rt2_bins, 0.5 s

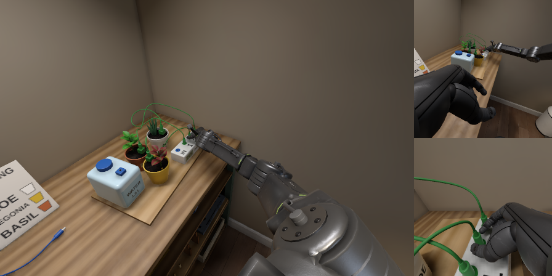R 675 -531 80, 79 18 -58, 22 -97 1, 11, tips 14 23 104, 13 57 104, 6 36 58, -9 35 50, -18 34 46. L 305 200 301, -49 -59 -64, -77 64 0, 14, tips 13 -20 104, 13 -58 105, 5 -36 62, -8 -34 56, -18 -33 50. Base. Head -46 37. Camera 113 -62 622, 55 -57 -61, -72 -70 0

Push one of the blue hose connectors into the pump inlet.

0 105 123 149 128 128 128 209 128 127 128 128 128 128 128 129 130 128 127 131 129 127 130 128 128 128 128 128 128 211 128 128 128 128 128 128 128 128 128 128 128 128 128 128 128 128 128 128 128 128
